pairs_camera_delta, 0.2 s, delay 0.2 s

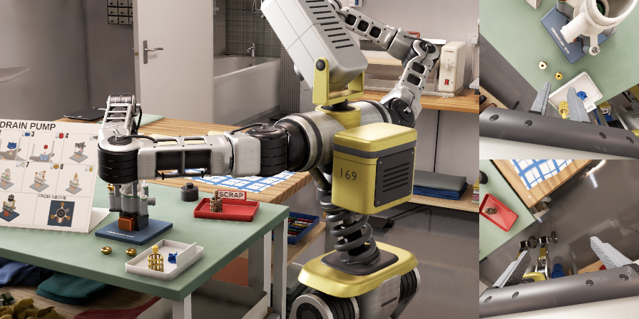R 257 -228 2060, 0 96 27, 74 -18 65, 110. L -276 76 1715, 0 96 28, 97 -6 22, 31. Base. Camera 704, 0 -96 -27

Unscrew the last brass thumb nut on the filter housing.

R: position x=+0 y=+0 z=+0 | L: position x=-29 y=-61 z=+51 rotation rx=-0.2 ry=+47.7 rz=+13.5 | base forward=+0 left=+0 turn_left=+0.0
